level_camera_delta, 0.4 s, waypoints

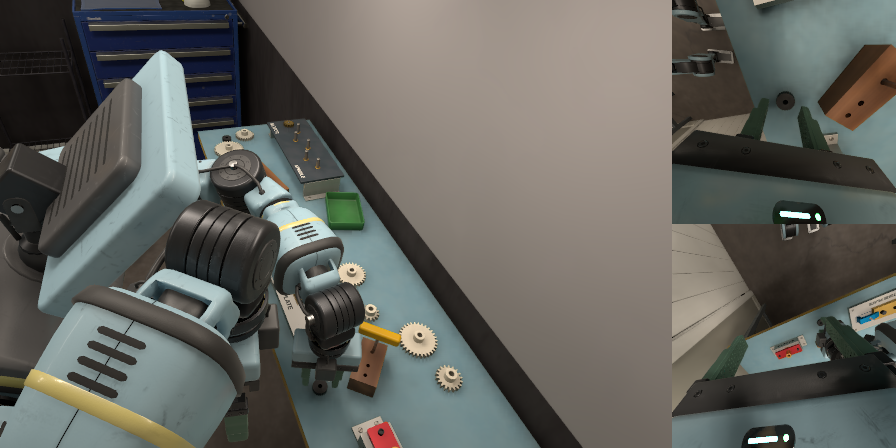R -60 468 242, 0 100 0, -19 0 98, 110. L 57 732 385, -1 100 0, 100 1 -1, 42. Base. Camera 777, 8 67 74, 99 -11 0

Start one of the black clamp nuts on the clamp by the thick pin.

R500500500 L502529500500501500500 B500500500
